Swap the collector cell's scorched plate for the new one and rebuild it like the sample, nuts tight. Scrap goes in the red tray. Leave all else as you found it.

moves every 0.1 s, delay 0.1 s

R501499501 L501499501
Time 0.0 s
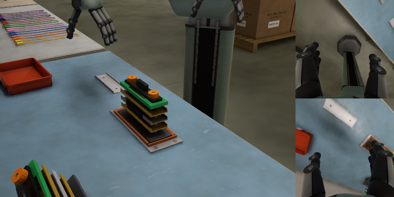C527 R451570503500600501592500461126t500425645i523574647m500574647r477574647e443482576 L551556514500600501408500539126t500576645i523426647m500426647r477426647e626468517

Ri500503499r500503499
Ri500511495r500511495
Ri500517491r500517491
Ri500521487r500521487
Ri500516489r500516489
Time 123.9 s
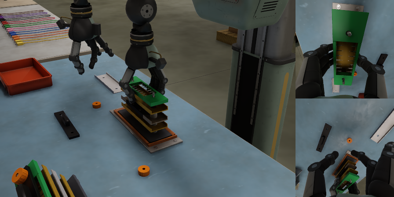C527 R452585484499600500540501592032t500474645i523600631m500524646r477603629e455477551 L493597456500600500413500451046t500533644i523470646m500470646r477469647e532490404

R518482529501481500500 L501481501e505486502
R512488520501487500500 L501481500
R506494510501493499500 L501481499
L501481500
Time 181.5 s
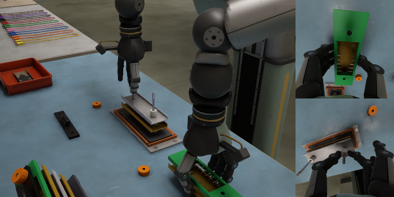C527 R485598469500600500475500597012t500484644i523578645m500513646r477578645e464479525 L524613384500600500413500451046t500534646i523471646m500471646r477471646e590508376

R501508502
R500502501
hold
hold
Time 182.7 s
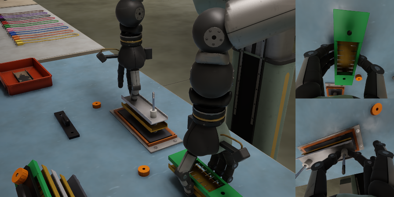C527 R485602469500600500474500597016t500482645i523578645m500515646r477578645e463482523 L524613384500600500413500451046t500534646i523471646m500471646r477471646e590508376

R501465502t500493500i500514492r500514492e507476511 L500491502
R501455502t500496500i500519488r500519488e508472516 L500484502
R499453503500502500500i500513491r500513491e507474519 L499475505
R495459507500505499500i500511492r500511492e505478520 L498470510
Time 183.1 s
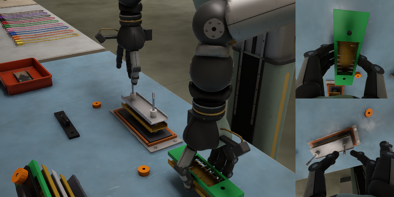C527 R485587469500600500475500597029t500476645i523593636m500522646r477594636e466473528 L524609384500600500413500451046t500534646i523471646m500471646r477471646e590507377

R487472515500513499500i500507495e498487523 L494468517500500499500
R478485523500522500500r500504496 L490468525
R469494531500530500500 L487469529
R464497535500535500500i500502498r500501499 L486470531e481479505
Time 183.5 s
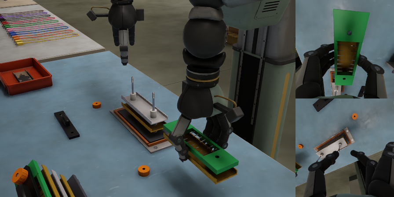C527 R478576476500600500500500600030t500476645i523601631m500523646r477601631e465466539 L520596392500600500413500451046t500534646i523471646m500471646r477471646e589502377

R463497538500537499500 L487471532e480473507
R465497538500537500500r500503498 L487472532e480475508
R467497535500535500500r500504497 L487476533e477474511
R470498531501531500500r500502498 L486481535e474476512
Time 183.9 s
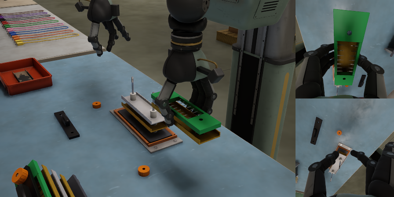C527 R462575492500600499553500585030t500476645i523601631m500523646r477601631e459469558 L514584406500600500413500451046t500534646i523471646m500471646r477471646e581492380

R476498524501523500500 L484487537e471483511
R484498516500516500500r500501499 L484492539e468488512
R493499508500508500500 L483496540e466491513
L484498540500501501500e466494514
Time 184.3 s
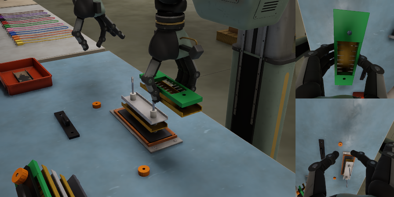C527 R453575501501600499577500564030t500476645i523601631m500523646r477601631e457471569 L507579422501600500413500451046t500534646i523471646m500471646r477471646e569484385

R501499501500500501500 L484499540e465495516
L484499539e465496518
L484499540e465497520
L484498538e467498521
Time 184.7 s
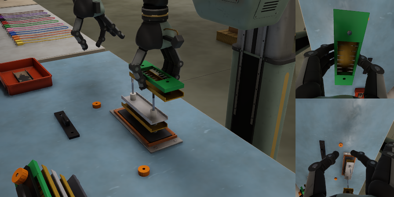C527 R453575501500600500577500563030t500476645i523601631m500523646r477601630e457471570 L500579439500600500412500452046t500534646i523471646m500471646r477471646e554481393

L486498534t500475492i500512497r500512497e472499519
L489499529e477500517
L492501521e483501513
L495501515e488502509
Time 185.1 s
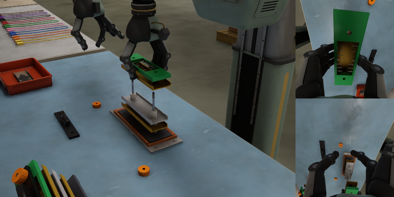C527 R452575501500600500577500564030t500476645i523601631m500523646r477601630e457471570 L494579453500600500412500452046t500534645i523470646m500470646r477470646e541480401

L498500507e494501504
hold
hold
hold
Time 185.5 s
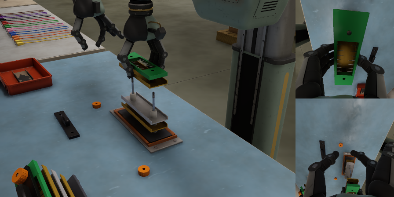C527 R452575501500600499577500564030t500476645i523601631m500523646r477601630e457471570 L493580456500600500412500452046t500534645i523470646m500470646r477470646e538480404

hold
hold
R502499499 L502500499
hold
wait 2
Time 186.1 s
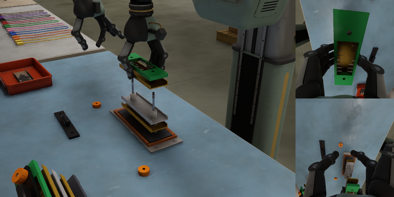C527 R453575501500600500577500564030t500476645i523601631m500523646r477601630e457471570 L493580455500600500412500452046t500534645i523470646m500470646r477470646e538480404

hold
L501505501
L502511501500499500500
L502513500
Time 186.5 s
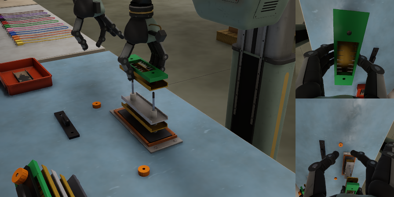C527 R453575501500600499577500564030t500476645i523601631m500523646r477601630e457471569 L493582456500600500413500452046t500534645i523470646m500470646r477470646e538481403

L501511500
L501508501
L501505501
L501503500
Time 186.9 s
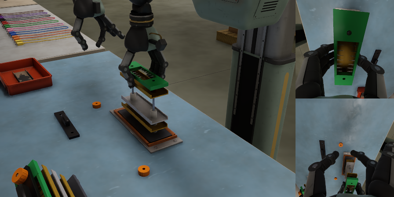C527 R453575501500600500577500564030t500476645i523601631m500523646r477601630e457471570 L493587456500600500413500451046t500534645i523470646m500470646r477470646e536484403

L501503500
L501502500
hold
hold
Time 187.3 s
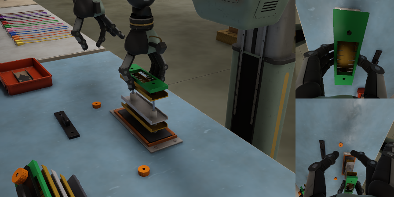C527 R453575501500600500577500564030t500476645i523601631m500523646r477601630e457471570 L493588456500600500413500451046t500534645i523470646m500470646r477470646e535486403

hold
R498503493500501500500 L502502500
R495508483500502500500 L501506500
R491514472501503500500 L501509500
R487518465501504500500 L501509500
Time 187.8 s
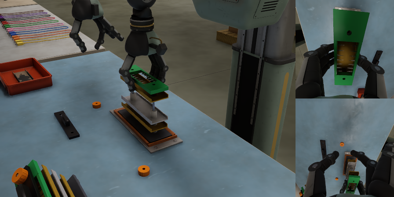C527 R451576497500600499578500562030t500476645i523601631m500523646r477601630e456472566 L493590456500600500413500451046t500534645i523470646m500470646r477470646e535487403

R486519461500505500500 L501508500
R486520459499505500500e500516456 L501508500
R486520459499505501500e502518455 L502508500
R485520459499505501500 L502508501
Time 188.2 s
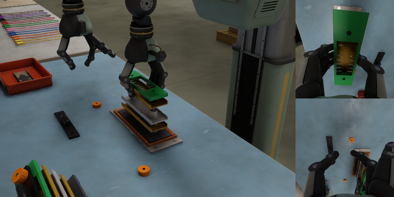C527 R445585480501600500582499557030t500476645i523601631m500523646r477601630e455479547 L493594456500600500413500451046t500534645i523470646m500470646r477470646e533489403

R486523460499504500500 L501508501
R487526464500504500500 L501508501
R489531471500503501500e505537465 L501506501
R493535480499503501500e502539475 L501505500
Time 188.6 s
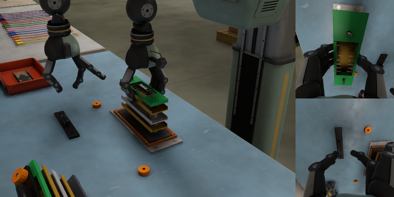C527 R438596463501600500586499551030t500476645i523601631m500523646r477601630e457490529 L493598456500600500413500451046t500534645i523470646m500470646r477470646e532492403

R497531491
R499521498 L501500501
R501510501
R501502501
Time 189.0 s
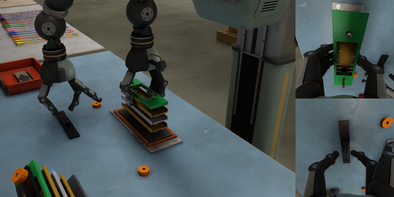C527 R436609457501600500587500549030t500476645i523601631m500523646r477601630e457502521 L493600456500600500413500451046t500534645i523470646m500470646r477470646e532493403

hold
hold
Lt500483496i500508499m500510498r500508499
L501500501t500493502i500493502m500497503r500491503
Lt500516505i500460501m500477504r500463502
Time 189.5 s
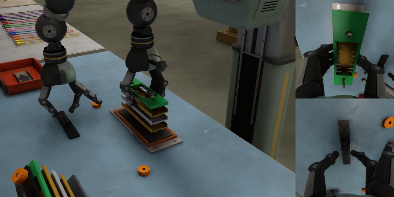C527 R436610457500600500587500549030t500476645i523601631m500523646r477601630e457502522 L493600456500600500413500451046t500534645i523470646m500470646r477470646e532493403

Lt500534502i500442492m500466501r500438488
Lt500540498i500439480m500464498r500446485
Li500468485m500475496
Lt500515496i500487491r500485491
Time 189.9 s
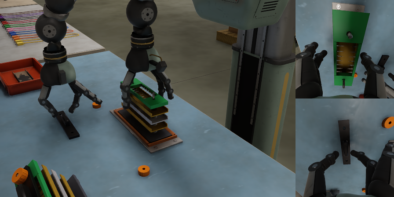C527 R436610457500600500587500549030t500476645i523601631m500523646r477601630e457502522 L493600456500600500413500451103t500559649i523416642m500439650r477416642e532493403

Lt500508497i500492494r500491493
Lt500505498i500494495r500493494
R502505501t500503500i500502498m500497500 L500494500t500499499i500495496m500503500
R503514503t500505500m500495500 L501484501t500494500m500507500e504488501
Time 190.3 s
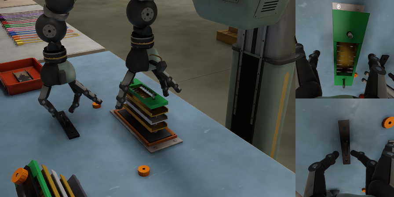C527 R436609457500600500587500549030t500476645i523601631m500523646r477601630e457502522 L493600456500600500413500451126t500575646i523398630m500426647r477400631e532493403

R504517503 L501471501t500491500i500498498m500509500
R502512502t500505500m500495500 L501459501t500490499m500510499
R501506501t500505500m500495500 L501459498t500491499m500510499
Rm500495500 L501468491500499500500t500492499m500510499
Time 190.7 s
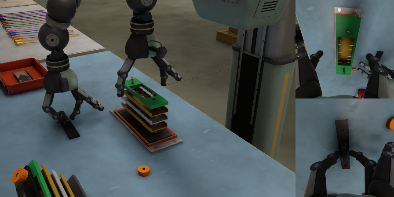C527 R437616457500600500587500549020t500480645i523600631m500518646r477601630e457506521 L493589456500600500413500451112t500566646i523400631m500437647r477398629e535485403

Rt500505500m500495500 L501480481500498500500t500494500m500510500
Rt500505500m500495500 L501491469500497500500t500494500m500511500
R501499501t500502500m500499500 L501498461500496500500t500493500m500512501e521501484
Rt500503498i500502498m500493497r500501499 L501500458500496500500t500492499m500512500e522501485
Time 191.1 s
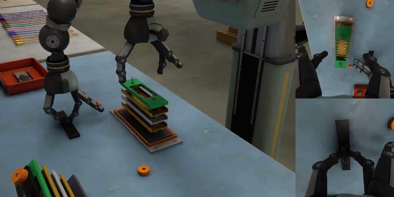C527 R437616457500600500587500549011t500485645i523600631m500514647r477601630e457507521 L493579447500600500414500449091t500558645i523400632m500449646r477398629e543481399

Rt500508496i500499501m500486493r500498502 L501500458500496500500t500491500m500512500
Rt500512495i500495504m500480491r500494505 L501499458500496500500t500491500m500512500
Ri500493505m500482492r500492506 L501499459500496500500t500491500m500512500
Ri500493505r500492506 L501500459499496500500t500491500m500505500
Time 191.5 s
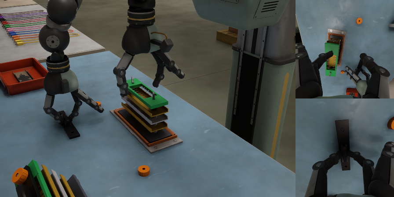C527 R437616457500600500587500549009t500485644i523598633m500512646r477599632e457507521 L493579428500600501417500443068t500549645i523400632m500463647r477398629e554482392

R501493501i500493505r500493505e500505499 L502504460499496500500t500491500m500505500
R501482501i500493504r500493504e499498502 L501510462499496500500t500491500
R506469502i500493504r500494504 L501519467499497500500t500490500
R514457501i500495503r500495503 L501530477500498500500t500499500m500502500
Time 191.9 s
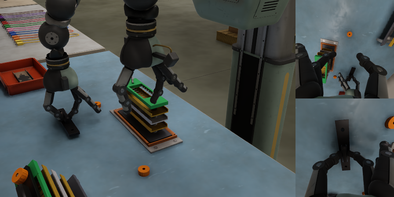C527 R437613457500600500587500549008t500486644i523589640m500512646r477589639e456506522 L493582410500600501421500439051t500540645i523400632m500471647r477398629e560485388

R523451501i500494503r500495503 L501533488500498500500t500496499i500498498m500508498r500502502e493516497
R530451501 L501531495t500498500i500497497m500501500r500499500
R533453501e509468502 L500526500t500495500m500498500
R536455500i500496502e511469501 L500525502t500495500i500497497
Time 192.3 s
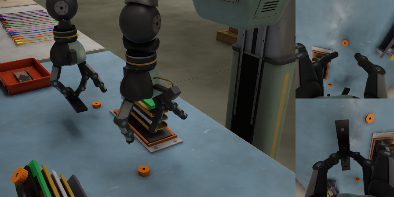C527 R446593457500600499587501549008t500486644i523582643m500512646r477583643e457493527 L493595403500600501423501437042t500535645i523401632m500476646r477398629e559492386

R541463500e510476500 L500524502t500498500m500502500r500501501
R549474500 L501525501t500494499i500499499m500511498r500502502
R553486500 L500523501t500499500i500496497m500500501r500499499
R556494499 L500521501t500499500m500496501
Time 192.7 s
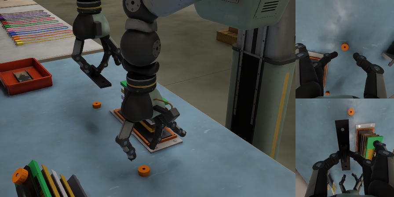C527 R464578457500600499587501549008t500486644i523578645m500512646r477583643e461482528 L493607403500600501423501437037t500531645i523401633m500476646r477399630e556498385

R555499500 L500515502
R550502500 L501506501r500498498
R539506501
R521513501
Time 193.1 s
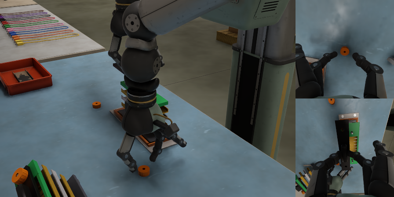C527 R487577456499600500587501549008t500486644i523578645m500512646r477583643e464481523 L493614403500600501423501437040t500530645i523398629m500473647r477399631e554502385

R508513501
hold
R500501501
hold
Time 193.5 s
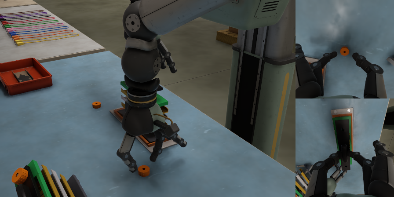C527 R493581456500600500587500549008t500486644i523578645m500512646r477583643e464484520 L493614403500600501423500437040t500530645i523397629m500472647r477399631e554502385

hold
hold
R500499502 L500499502
R499499503
